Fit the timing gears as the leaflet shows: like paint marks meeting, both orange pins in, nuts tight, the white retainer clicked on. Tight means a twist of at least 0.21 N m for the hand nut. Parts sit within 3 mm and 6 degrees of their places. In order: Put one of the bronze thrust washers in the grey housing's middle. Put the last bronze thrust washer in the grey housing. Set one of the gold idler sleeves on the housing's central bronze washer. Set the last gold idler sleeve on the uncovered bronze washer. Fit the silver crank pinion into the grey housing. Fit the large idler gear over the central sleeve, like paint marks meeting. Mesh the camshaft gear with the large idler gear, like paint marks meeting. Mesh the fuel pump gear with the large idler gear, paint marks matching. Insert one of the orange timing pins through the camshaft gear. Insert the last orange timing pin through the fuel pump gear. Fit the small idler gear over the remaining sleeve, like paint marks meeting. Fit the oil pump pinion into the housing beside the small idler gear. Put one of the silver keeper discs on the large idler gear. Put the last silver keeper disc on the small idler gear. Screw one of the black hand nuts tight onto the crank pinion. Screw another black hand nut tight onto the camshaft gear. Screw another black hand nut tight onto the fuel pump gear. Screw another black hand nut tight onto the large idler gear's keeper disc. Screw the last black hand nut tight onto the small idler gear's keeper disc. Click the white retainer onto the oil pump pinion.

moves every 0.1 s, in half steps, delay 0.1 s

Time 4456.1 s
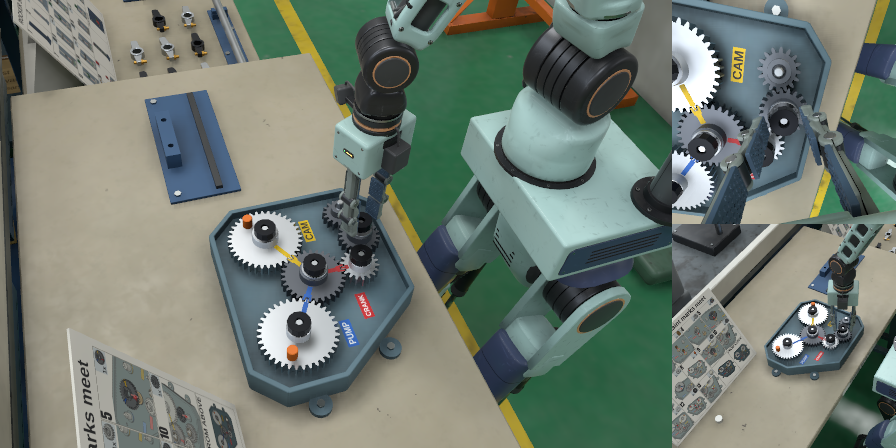C549 R524679410500600500572500570041e570534417

hold
hold
hold
R500500500500500500478
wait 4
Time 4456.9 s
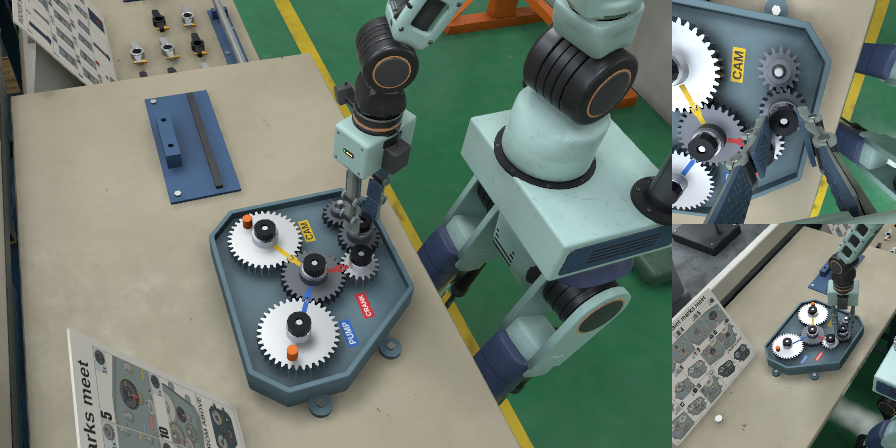C549 R524679410500600500572500570032e570534417

hold
hold
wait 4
R500500500500500500515
R500500500500500500509
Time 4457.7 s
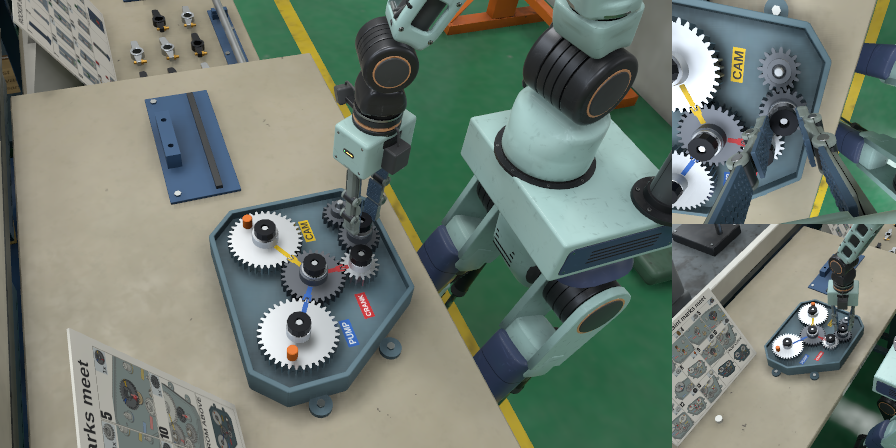C549 R524679410500600500572500570031e570534417

hold
hold
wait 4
R500500500500500500478
hold
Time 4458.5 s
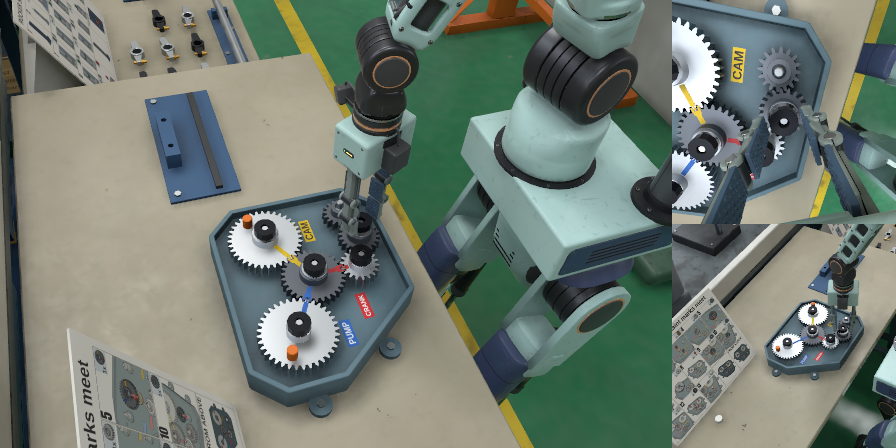C549 R524679410500600500572500570041e570534417

hold
hold
hold
hold
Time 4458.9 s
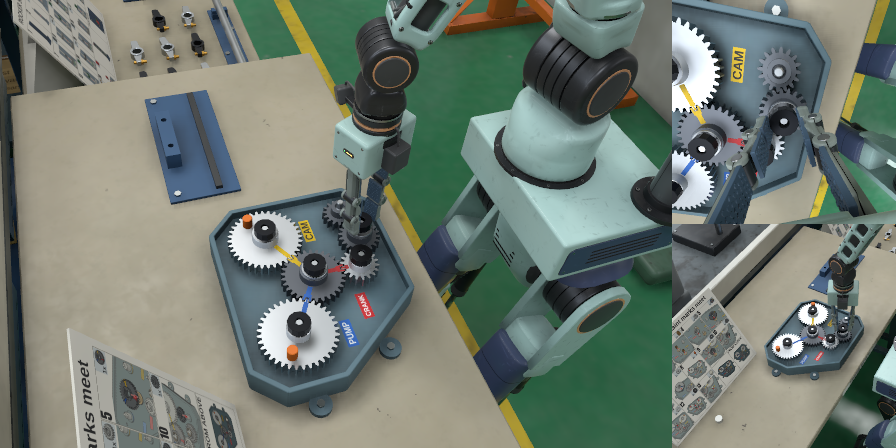C549 R524679410500600500572500570032e570534417

hold
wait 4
R500500500500500500515
R500500500500500500509
hold
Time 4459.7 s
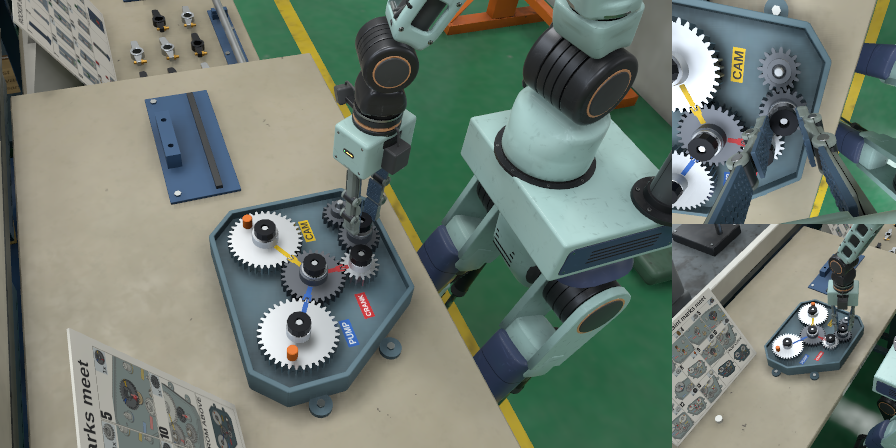C549 R524679410500600500572500570032e570534417

hold
hold
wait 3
R500500500500500500478
hold
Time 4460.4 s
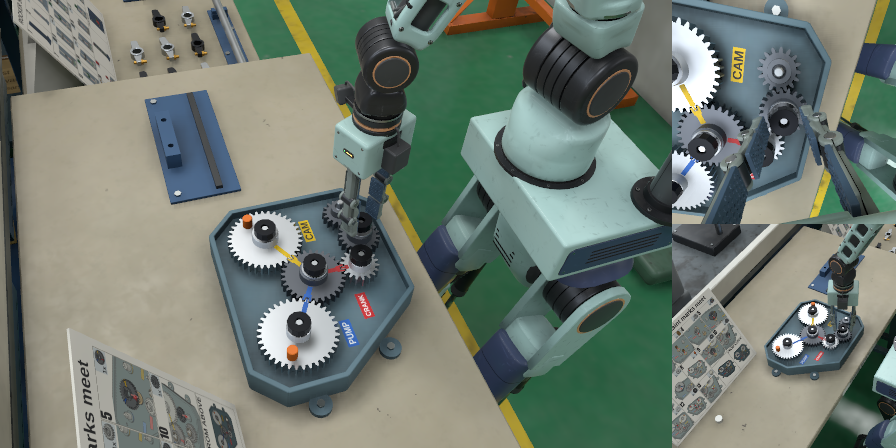C549 R524679410500600500572500570040e570534417

hold
hold
hold
hold
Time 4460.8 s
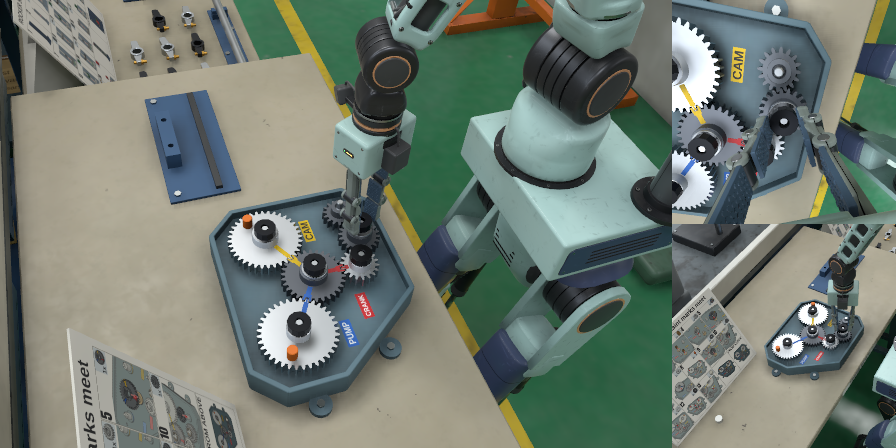C549 R524679410500600500572500570032e570534417

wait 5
R500500500500500500515
R500500500500500500509
hold
hold
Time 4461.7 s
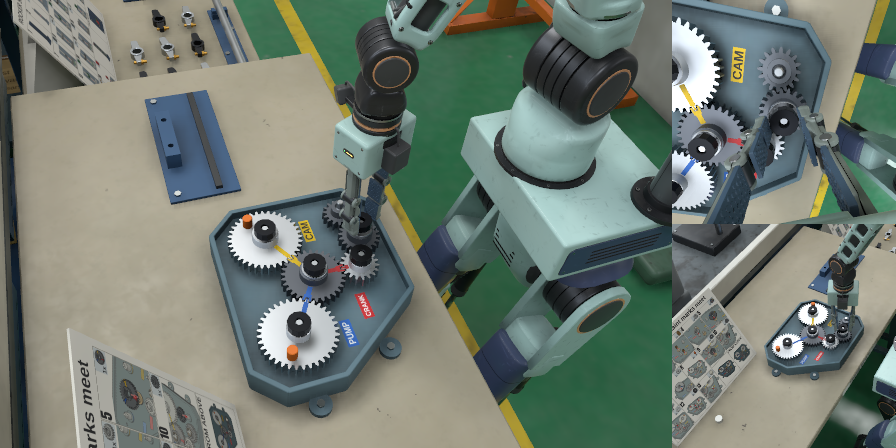C549 R524679410500600500572500570039e570534417

hold
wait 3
R500500500500500500478
hold
hold
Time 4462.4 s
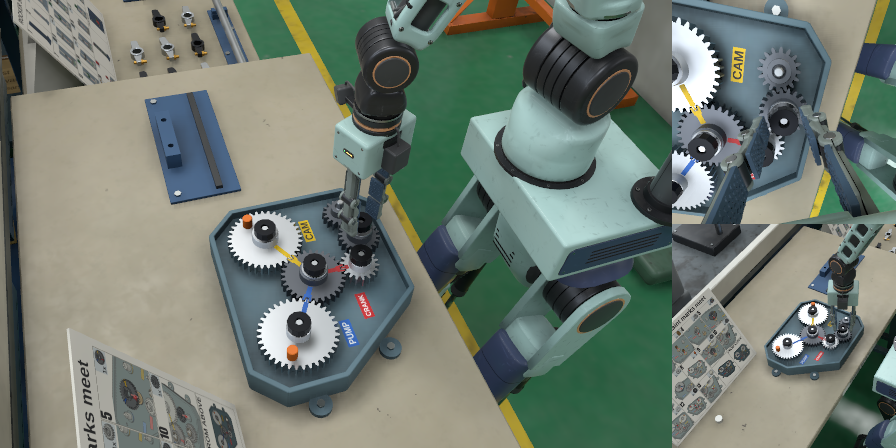C549 R524679410500600500572500570037e570534417

hold
hold
hold
hold
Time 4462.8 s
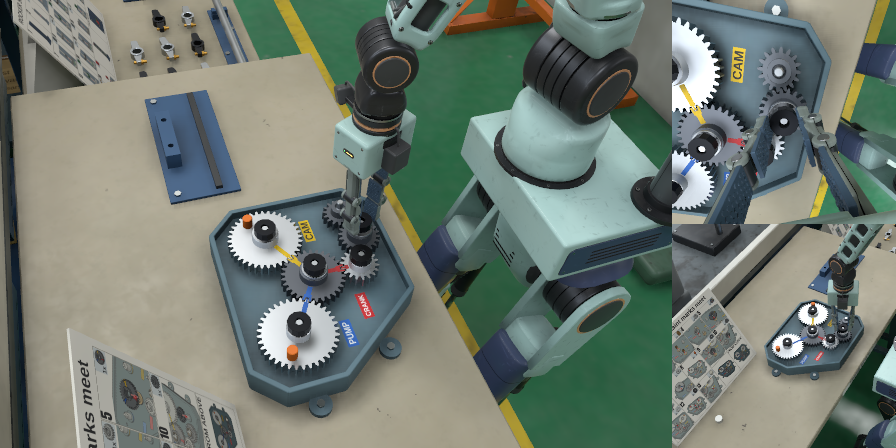C549 R524679410500600500572500570031e570534417

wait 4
R500500500500500500515
R500500500500500500509
hold
hold
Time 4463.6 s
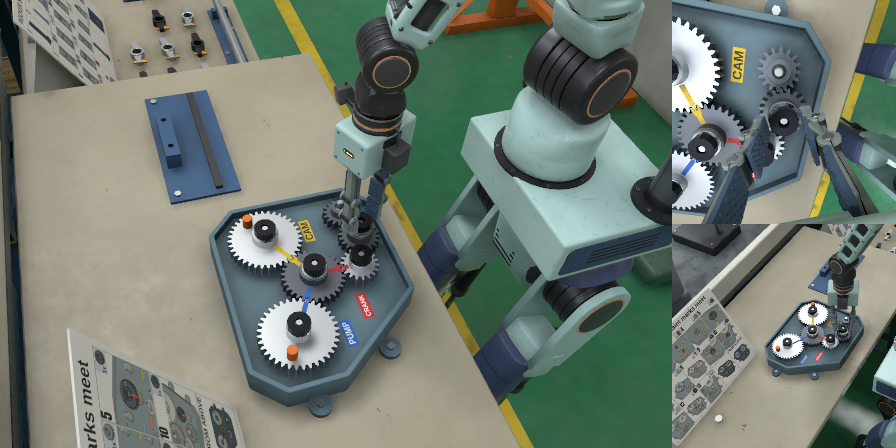C549 R524679410500600500572500570041e570534417

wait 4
R500500500500500500478
hold
hold
hold
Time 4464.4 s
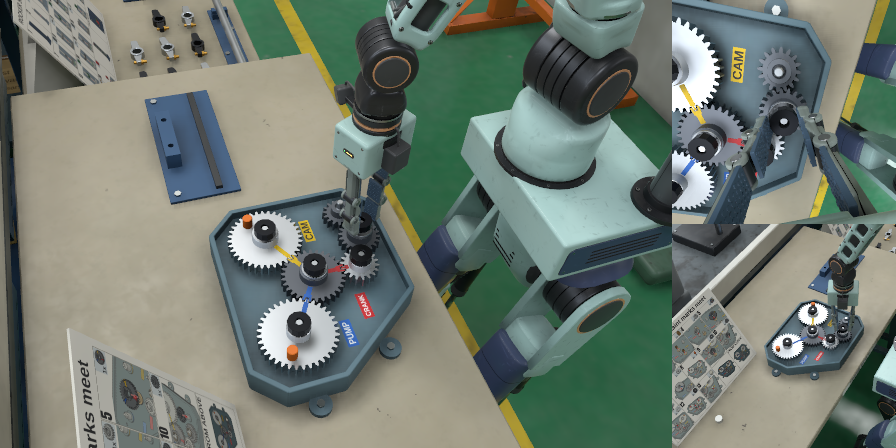C549 R524679410500600500572500570032e570534417

hold
hold
hold
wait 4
R500500500500500500514
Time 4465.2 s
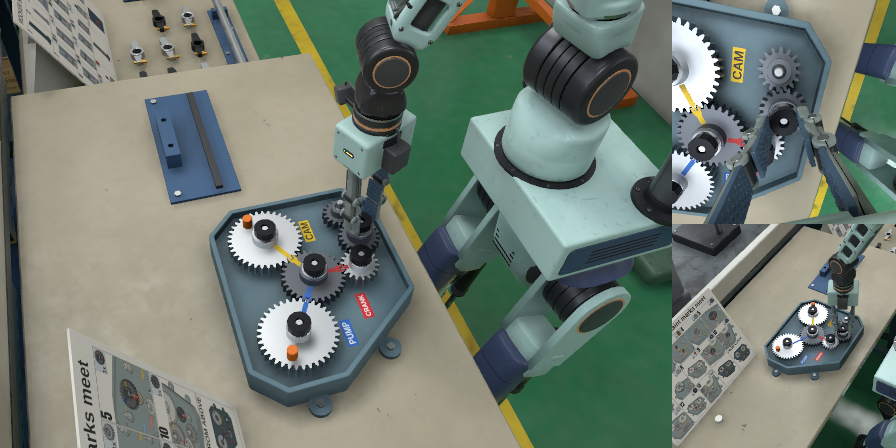C549 R524679410500600500572500570031e570534417

R500500500500500500509
hold
hold
hold
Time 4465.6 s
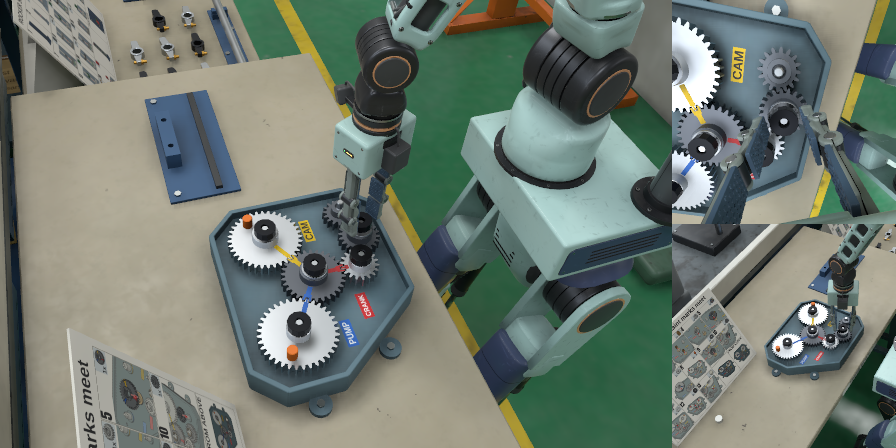C549 R524679410500600500572500570041e570534417

hold
hold
hold
R500500500500500500478
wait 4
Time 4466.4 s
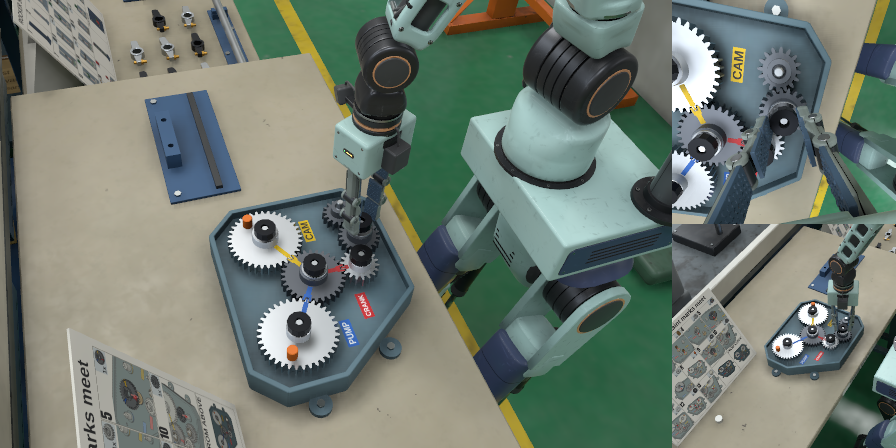C549 R524679410500600500572500570032e570534417

hold
hold
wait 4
R500500500500500500514
R500500500500500500509
